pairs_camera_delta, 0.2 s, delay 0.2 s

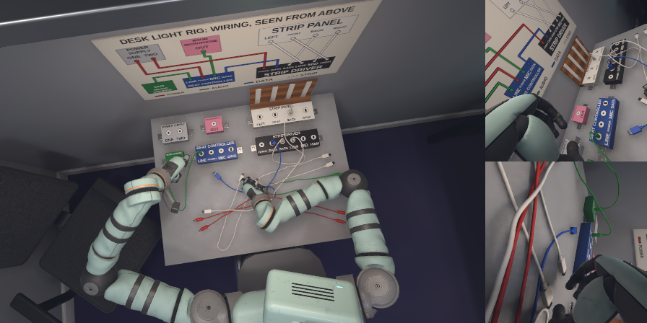R 48 76 1128, 31 -40 86, -87 -48 10, 14, tips 14 21 91, 14 58 91, 6 37 63. L -182 27 906, 1 18 98, -45 88 -15, 11, tips 14 -23 91, 14 -57 91, 5 -36 62. Base. Camera 1150, -2 -17 -99

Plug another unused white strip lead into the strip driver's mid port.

R: position x=-1 y=+3 z=+23 rotation rx=+5.2 ry=+2.9 rz=+0.2 grip=-1 thumb thumb_x=+0 thumb_y=+0 thumb_z=+0 index index_x=+0 index_y=+0 index_z=+0 middle middle_x=+0 middle_y=+0 middle_z=+0 | L: position x=+0 y=+0 z=+0 grip=-1 thumb thumb_x=+1 thumb_y=+0 thumb_z=+0 index index_x=+0 index_y=+1 index_z=+0 middle middle_x=+0 middle_y=+0 middle_z=+0 | base forward=+0 left=+0 turn_left=+0.0
